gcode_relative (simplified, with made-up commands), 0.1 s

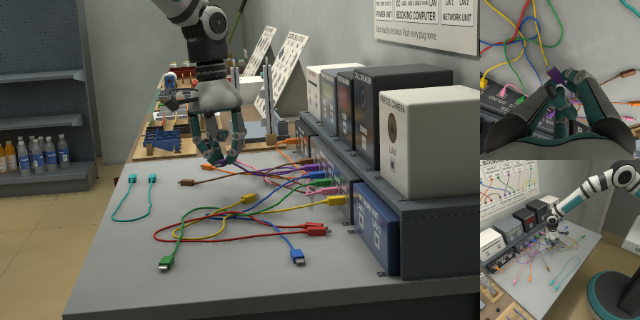R 584 346 93, 6 -8 -99, 32 94 -6, 30, tips 0 28 100, 14 -3 149, 12 16 147, -12 17 146, -14 -3 148. Base. Camera 565 -905 379, 4 97 -23, 100 -6 -7

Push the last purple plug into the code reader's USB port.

G91 G1 X11.2 Y-1.4 Z5.4 A-1.1 B-0.3 C8.7 S30.2
